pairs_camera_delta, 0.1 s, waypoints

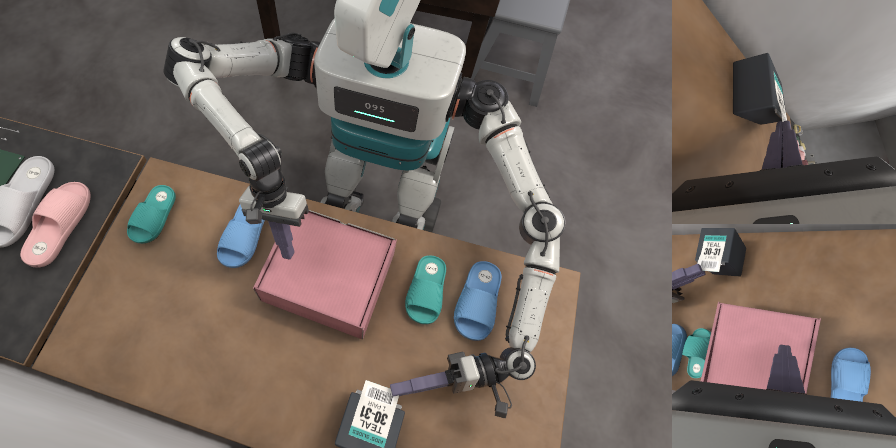R -107 61 1094, 13 70 71, -93 -17 34, 0. L 129 351 1046, -97 23 4, -15 -47 -87, 0. Base. Camera 1178, -3 -43 -90

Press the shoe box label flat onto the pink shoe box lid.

R: position x=+0 y=+0 z=+0 rotation rx=-0.1 ry=+0.0 rz=+0.0 grip=+3 | L: position x=+0 y=+0 z=+0 rotation rx=-0.4 ry=+0.1 rz=+0.0 grip=+1 | base forward=+0 left=+0 turn_left=+0.0
